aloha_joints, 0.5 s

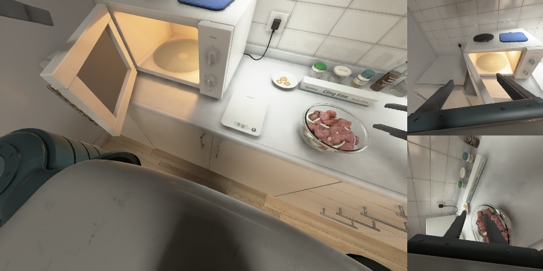R joints 40 95 -40 132 -104 34 -67, 550 -381 170, 73 39 -57, -52 -22 -82, 52. L joints 102 121 -36 144 104 -85 -142, 283 514 378, 83 17 -53, 20 -98 -1, 128. Torso joints 637. Camera 112 25 494, 45 19 -87, 39 -92 0
[1.775, 2.108, -0.631, 2.506, 1.816, -1.482, -2.478, 1.00, 0.696, 1.650, -0.692, 2.308, -1.815, 0.594, -1.162, 0.41, 0.637]

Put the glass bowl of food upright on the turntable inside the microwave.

[1.772, 2.106, -0.628, 2.505, 1.816, -1.484, -2.477, 1.00, 0.956, 1.833, -1.334, 2.341, -2.441, 0.154, -1.102, 0.41, 0.636]
